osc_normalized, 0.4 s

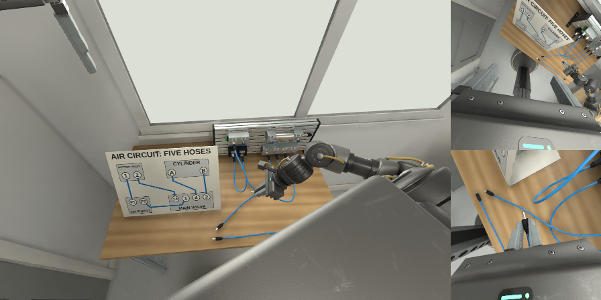R 357 -307 126, 26 39 -89, 81 -58 -2, 12. L 450 81 678, 0 0 -100, 0 -100 0, 110. Base. Head -27 51. Camera 118 -35 808, 56 -29 -78, -46 -89 0

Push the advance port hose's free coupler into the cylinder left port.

[0.132, -0.236, 0.128, -0.022, 0.001, -0.453, 1.00, 0.000, 0.000, 0.000, 0.000, 0.000, 0.000, -1.00, 0.000, 0.000, 0.000, 0.000, 0.000]
